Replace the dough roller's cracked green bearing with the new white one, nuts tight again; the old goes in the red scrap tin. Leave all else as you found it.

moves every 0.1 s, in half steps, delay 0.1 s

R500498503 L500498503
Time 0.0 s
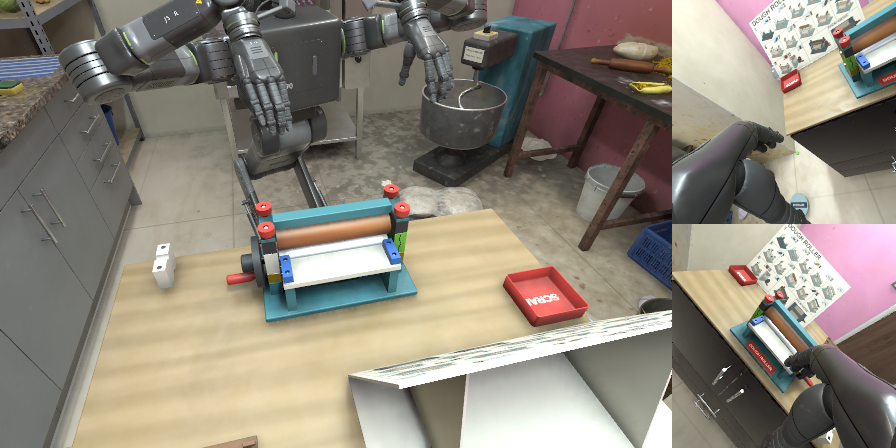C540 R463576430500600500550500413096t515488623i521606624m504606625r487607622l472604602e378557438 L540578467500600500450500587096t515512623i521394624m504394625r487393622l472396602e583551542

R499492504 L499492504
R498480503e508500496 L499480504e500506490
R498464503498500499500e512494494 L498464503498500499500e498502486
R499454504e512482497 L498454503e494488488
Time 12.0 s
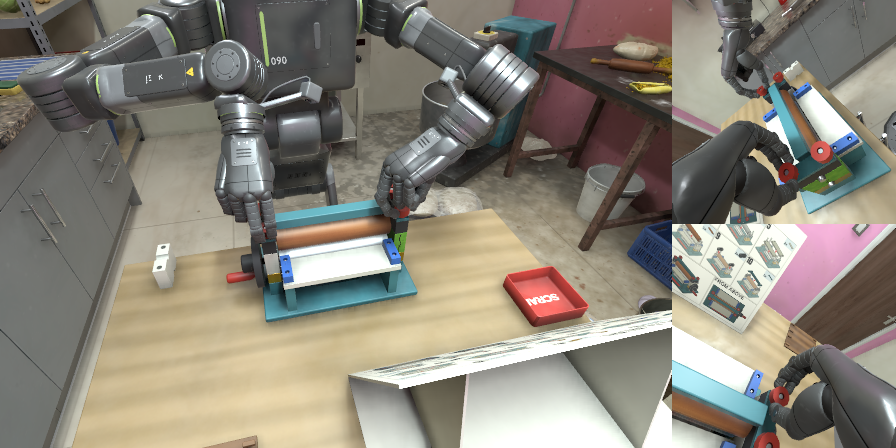C540 R467591362500600500513500401016t517532623i524564624m507564624r490540558l479540553e386553402 L521591374500600500597500523017t516468623i523436625m506436625r490460563l479461557e574565444

R499498502500498500500r500501499l500501499 Lr500500497l500500498
R499498502500486500500e488492503 L499498502498486499500m500512495l500500498
R499498502500470500500 L499498502498468499500r500499497l500499498
R499498502500460500500r500502499 L500498503500460500500t501477491i498510497m500513494l500499498
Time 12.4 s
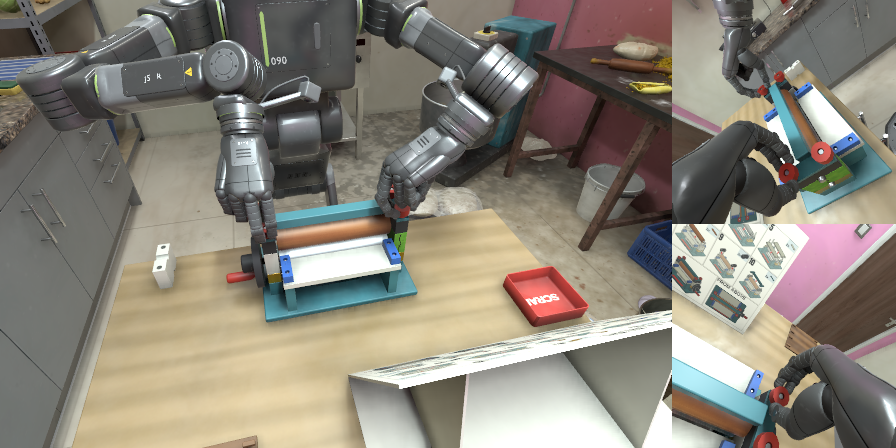C540 R467591362500600500517500401016t517532623i524564624m507564624r490541556l478541551e385553402 L521591374500600500596500527017t516469623i524437624m505437625r490460559l479461554e574565444

R500498500500456500500 L502498501500458500500e522498521
R502498501498458499500 L502498501500460500500t505473490i498511497m500516493r500499499l500499499
R502498501498460499500t497531486i498485495m499487494 L503498500499460502500t507470487i498512496m499518492
R503498502501462498500 L503498500499460502500t509468486m499519491r499499499l500499499
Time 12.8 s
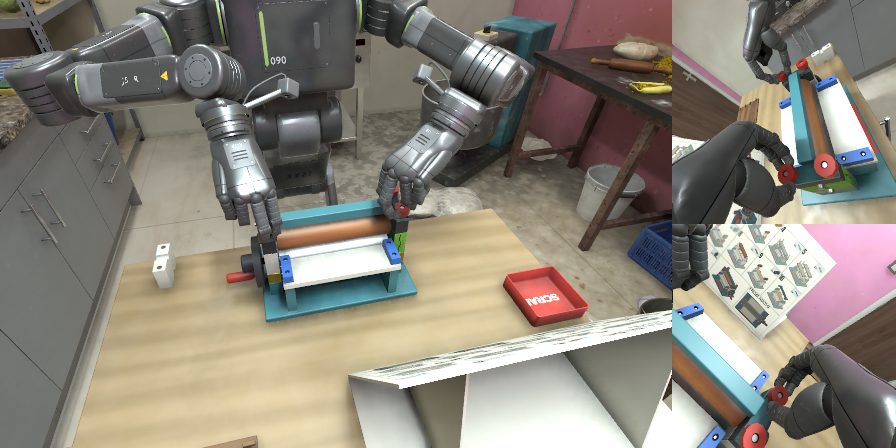C540 R466591362500600500545500411016t520532623i524565625m506562624r490543556l478542551e379552404 L520591374500600500584500554016t511469623i524439624m507436625r490459557l479460552e579565449

R505498504501462498500t496530486i498483494m499489495 L503498500500462500500t511468486r499499499
R505498504500462500500 L503498500500462500500
R504496505500462500500t493530486m500491495 L503498500498462499500
R504496505500456500500 L504498501498456499500t515468486r500499499
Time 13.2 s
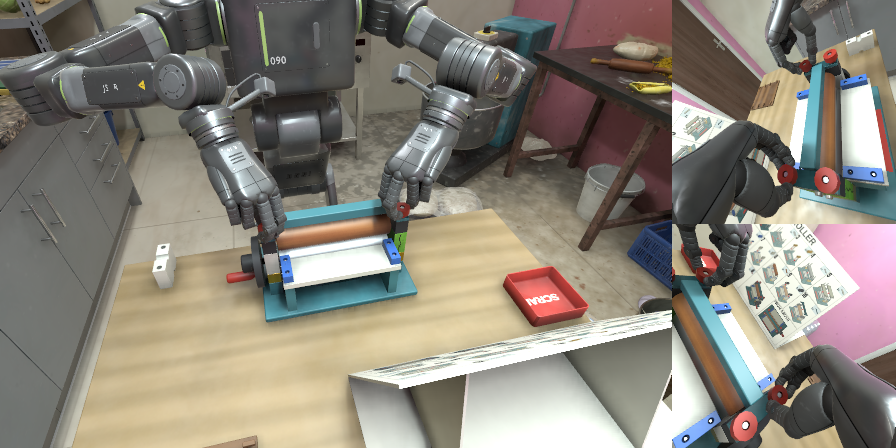C540 R466591362500600500568500426014t522534623i523566625m505559624r490543556l478542551e376553406 L520591374499600500566500575015t508468623i524441624m508436625r490458556l478459551e581566451

R505496504500450500500t491528487 L506498499500450500500t517468486
R505496504500438500500 L506498499500438500500t519468485
R505496504500426500500 L506498499501424498500
R504498505500416500500t489527487i498481493 L504498501501414498500e474494471
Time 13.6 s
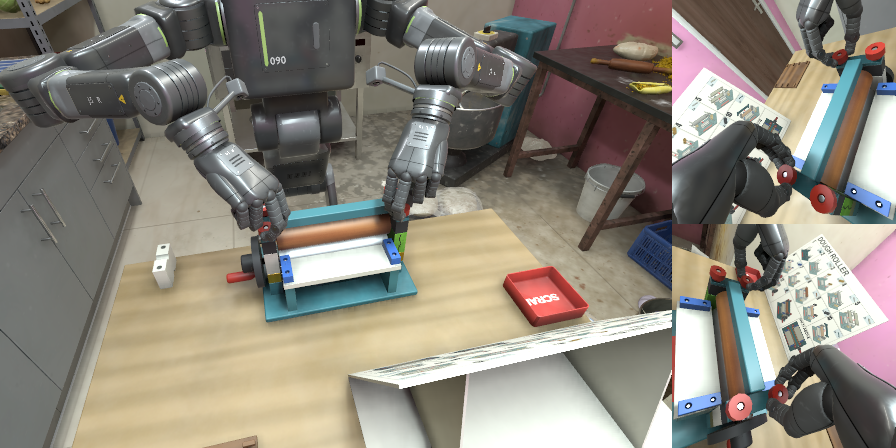C540 R466591361500600500590500456013t522535623i524567625m505559623r490543556l478542551e375554406 L520591374500600500535500594015t508468623i524441624m508436625r490457556l478459551e581566452

R503498502500408500500 L499498502500408500500t509468485i497514495
R503498502500430500500t497528487i497484495m501487494 L496498502500432500500t503469486i497516494m498515493
R502498501500468500500 L496498502500470500500
Rt506529488i497489496 Lt500469486
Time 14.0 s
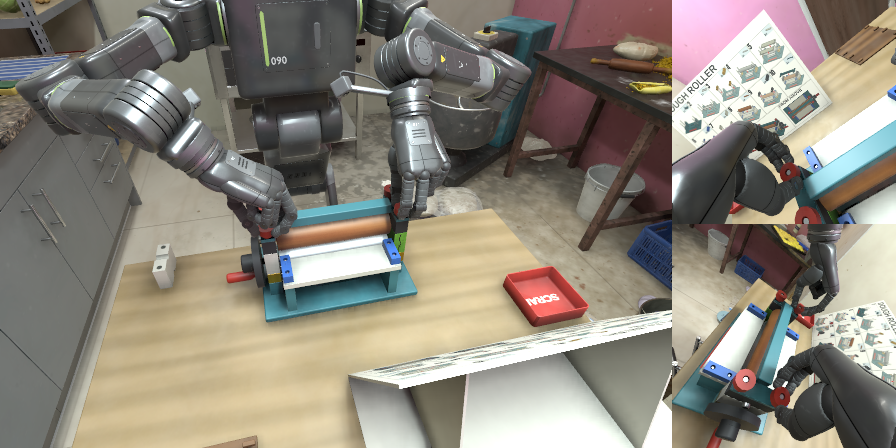C540 R466591362500600500599500513014t508534622i525562624m506563624r490543556l478542551e384556403 L521591374499600500477500597015t523468623i523437625m507439624r490457556l478459551e575566446

R500496500500500500500
Rt507526489m499487494 L497498500501500498500t499472488i498515495m500512494
R499498502t503512496i498495498m500494498 Lt500487496i499507498m500506498
R499498502500502503500t499500500i500501500m501500500 Lt501500500i500499500m500499500
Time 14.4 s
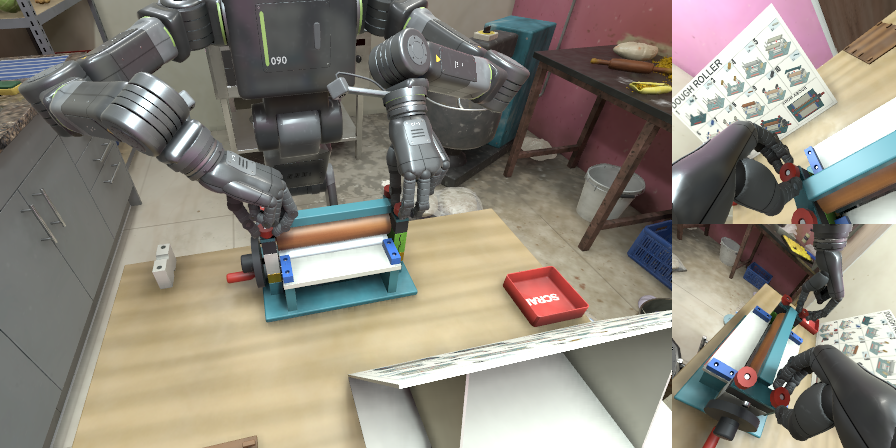C540 R466591362501600500599499517014t508533623i525562624m506564624r490543556l478542551e384556403 L521591374500600500473500596015t521468623i523437625m505439624r490457556l478459551e574566445

R500498500500504503500t499499500m500501500 L498498503500502500500t501501500
R499498502500506500500t499499500i500501500m500501500 L498500503500506500500t501501500i500498500m500498500
R498498503500532500500t500499499i500502500m500502500e477492508 L498500503501532498500t501501500i500498500m500498500
R498498503499568502500t500498499i500503500m500503500 L499500502501570498500t501502500i500497500m500497500
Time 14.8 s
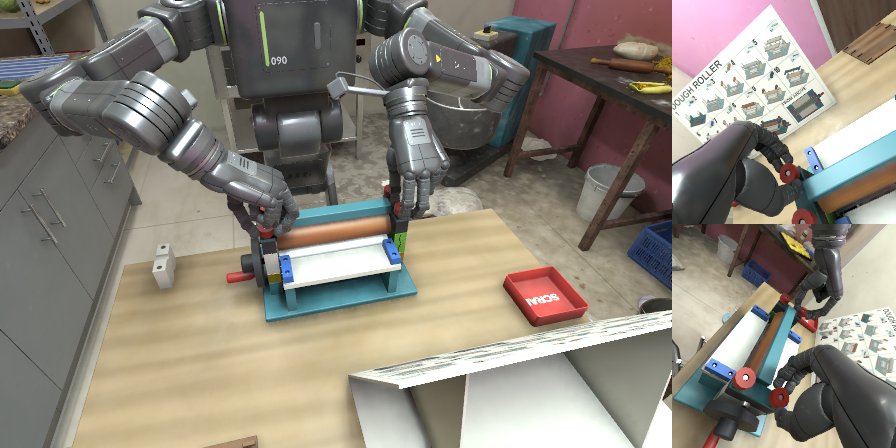C540 R467591362500600500599500514019t508531623i525564624m506565624r490543556l478542551e384556403 L521591374500600500475500597020t521471624i523435625m505437625r490457556l478459551e574566445

R499498504500588500500i500503500m500503500 L500498503500588500500t501502499i500498500
R501496506500590500500 L502496504499590502500i500501500m500498499
R502498504500590500500m500499500e491514506 L503498502499592502500e520486517
R500498503500592500500t501498501r500499501l500499501e516542499 L504498501499594502500
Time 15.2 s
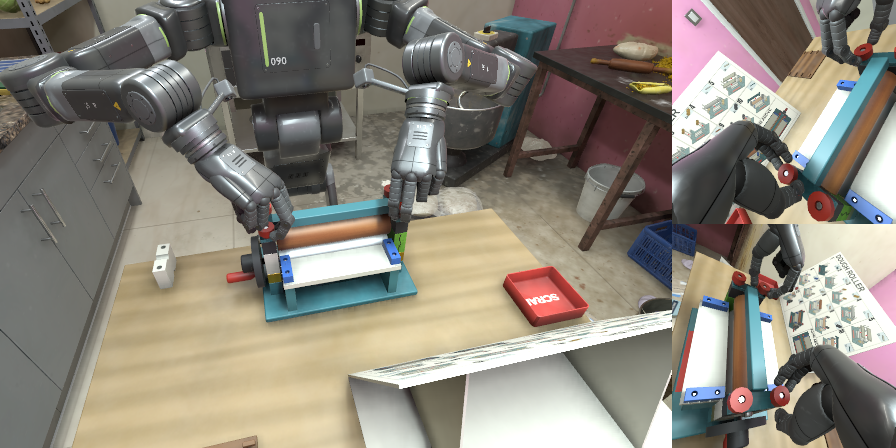C540 R466591362499600500591501458024t508529622i525567625m507569624r490543556l478542551e375553406 L520591374501600501533499594024t522473623i523433625m505434625r490457556l478459551e581566451

R502500501501596498500t504497501i499499500r500499502l501498503 L504496498500594500500t499501501m500500501r500500501
R502498501500602500500t505497502i499500501m500500501r500498506l501498505 L501498498500598500500
R500498503500598500500t506499502m500499501r500498509l501499507 L499498502499598502500t493502501i501499500m501500501r500502510l501502509
R500496503499562502500t504503501i499497500m500496500 L500496503499564502500t493498501m501504501
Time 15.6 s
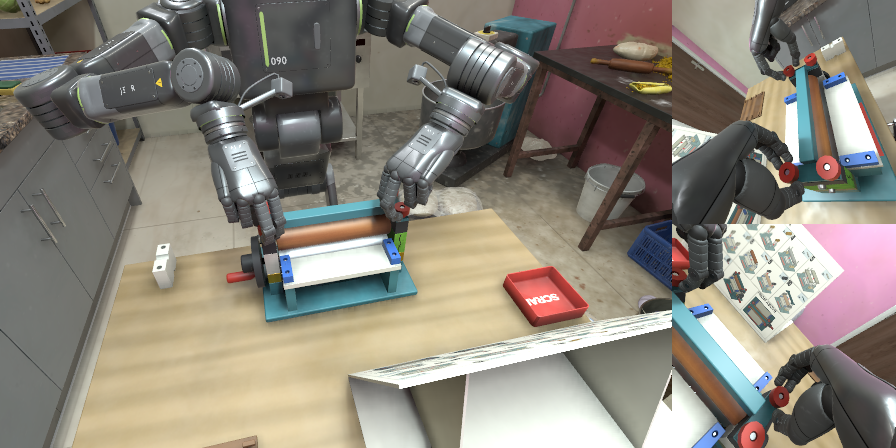C540 R466591362500600500540500408026t511526623i524567625m507567625r490541559l479540554e381559404 L521591374501600500587499550025t522474624i523433625m505434625r490458556l478459551e579563448

R500498503500524503500t502505500i500495500 Lm501504500
Rt501503500i500498500m500498500l500500501 Lt499496500m500503500l500500502
R499498504500494500500t501509498i499497499m499497499r500500499l500500499 L499498504500492500500t500498499i500501500m500502499
R499498504500458500500t502515495i499494498m499493497r500500497l500500497 L500498503500458500500t501493498i499504499m500505498r500500499l500500499
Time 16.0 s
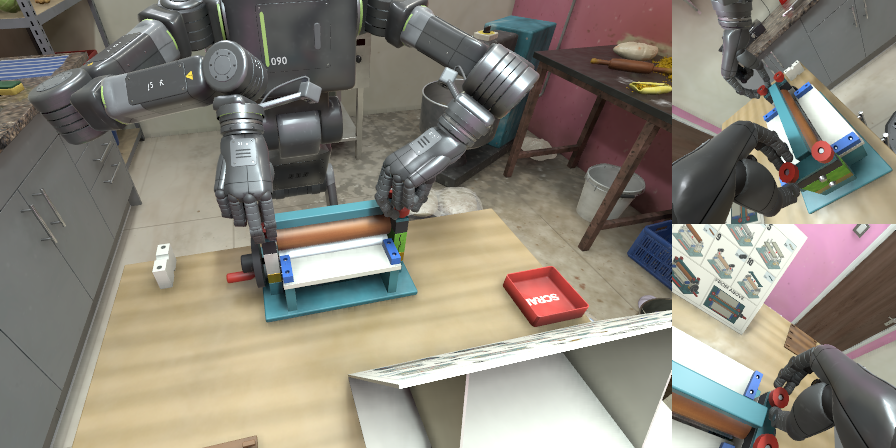C540 R467591362500600500513500401021t515528624i524564625m507565625r490540566l479539559e387559402 L521591374500600500597500524023t515472624i524432625m506436626r490459566l479461560e575563444

R498500503502418501500t502518494i499491497m499491496 L500498503501420498500t501487496i499507498m500508496r500500497l500500497
R498498503500404500500r500500497l501501497 L499498504500404500500t502484495i499508498m499510496l501500497
R499498502498404499500t500517495i498490497m500491497r500500497e464488515 L498496506499402502500t502484495r500500497
R499496502498404499500i498490497l501501498 L496496505499404502500t502484495m499510496r500500497l501499498
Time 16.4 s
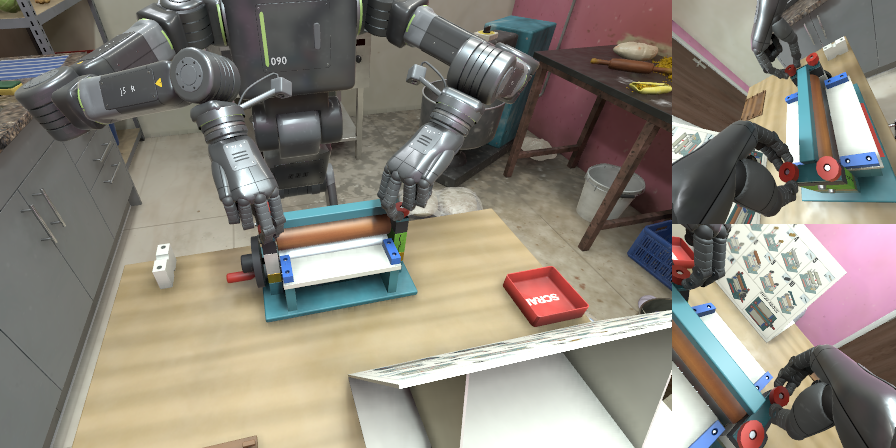C540 R466591362499600500558501419017t516531623i524564625m506563624r490540562l479540556e379559406 L521591374500600501575499566018t515469623i523435624m506437625r490459563l479461557e581564450

R499496502501404498500r500500497l500500498 L498496503498404499500i499507498m500510496l500500498
R499498502501404498500 L496496502498404499500t502484495i499508498r500500497l500500498
R499498502501402498500r500501497l500500498 L496496502500402500500l500500498
R499498502500410500500t500512496i499493498m500494497r500501499 L496496502500410500500t501488497i499505499m500507498
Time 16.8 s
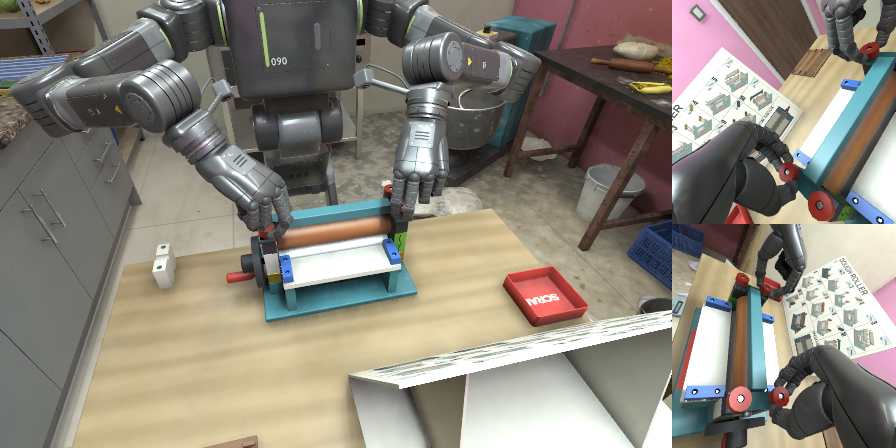C540 R466591362499600500597501477017t515531624i523564625m506563625r490540559l479540553e378558405 L521591374500600500513500599017t515469623i523435624m506437625r490460560l479460555e581563450

R500498503498446499500t500503499i500498499m500498499r500500501l500500501 L497496500498446499500t500496499i500501499m500502499r500500501l500500501
R499498504498492499500t500499500i500501500m500501500 L499496502498492499500t501500500i500499500m500499500
R498498503500544500500t500499500i500502500m500502500 L499498502501544498500t501500500i500498500m500498500
R498498503502582501500t500499500i500502500m500502500e450490520 L500498503501582498500t501500500i500498501
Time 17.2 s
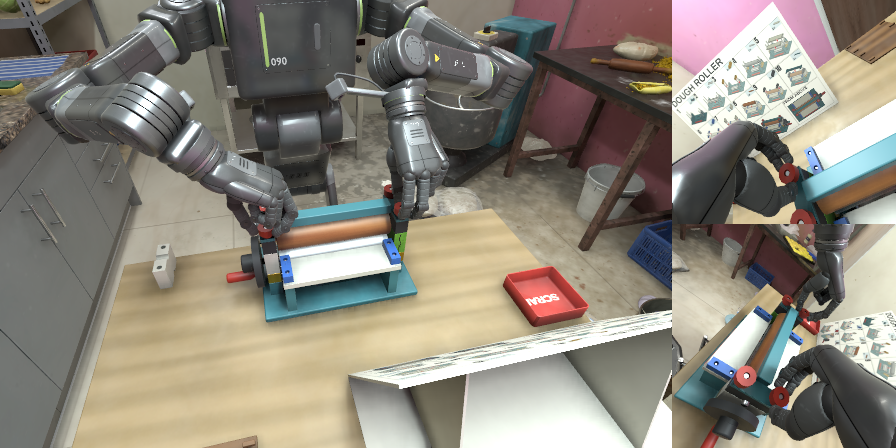C540 R466591362500600500599500516020t515530624i523565625m506564625r491540559l479540554e385559403 L521591374500600500474500596020t514471624i523435624m506437625r490460560l478460555e575564445

R499498504500596500500 L502498504500594500500i500498500
R500498503498594499500t500499500i500501500e472498514 L500498503499592502500
R500498503498594499500e501528506 L500498500499594502500e513490512
R500498503500594500500e522534497 L500498500499594502500i500501500
